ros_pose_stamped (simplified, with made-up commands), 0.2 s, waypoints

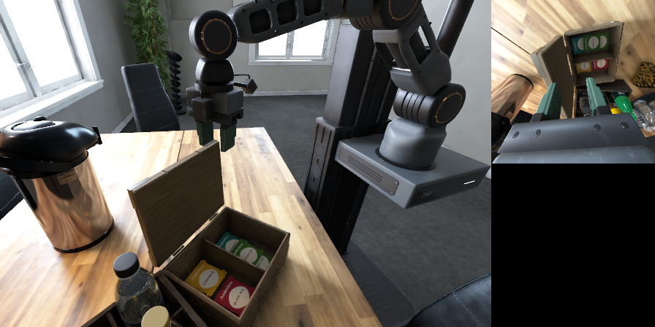R 41 -567 1066, -1 -1 -100, 76 65 -2, 44. Camera 464 -658 1261, -81 30 -50, 34 94 1
pose: {position: {x: 0.0406, y: -0.5674, z: 1.0660}, orientation: {x: -0.421, y: -0.907, z: 0.007, w: 0.004}}
gripper: {position: 0.0436}

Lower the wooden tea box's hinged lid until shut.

pose: {position: {x: 0.0139, y: -0.5903, z: 1.0668}, orientation: {x: -0.421, y: -0.907, z: 0.007, w: 0.005}}
